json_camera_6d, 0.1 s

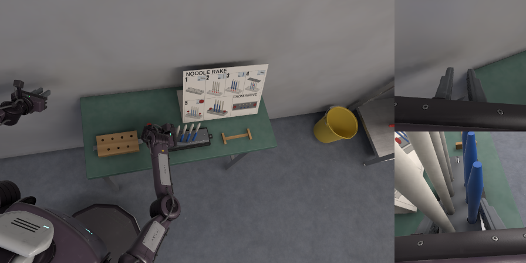R -69 30 1358, 68 9 73, 20 93 -29, 58. L -629 -162 1127, 9 -48 87, 96 28 6, 21. Base. Camera 1334, 16 -33 -93
{"right": {"position": [-0.069, 0.030, 1.358], "rotation": [0.710, -0.344, -0.615, 0.198, 0.935, -0.294], "gripper": 0.058}, "left": {"position": [-0.629, -0.162, 1.127], "rotation": [0.278, -0.830, -0.483, 0.957, 0.284, 0.062], "gripper": 0.021}, "base": [0.000, 0.000, 0.000]}

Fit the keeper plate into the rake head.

{"right": {"position": [-0.069, 0.030, 1.358], "rotation": [0.709, -0.342, -0.616, 0.198, 0.936, -0.292], "gripper": 0.070}, "left": {"position": [-0.629, -0.162, 1.127], "rotation": [0.278, -0.830, -0.483, 0.957, 0.284, 0.062], "gripper": 0.021}, "base": [0.000, 0.000, 0.000]}
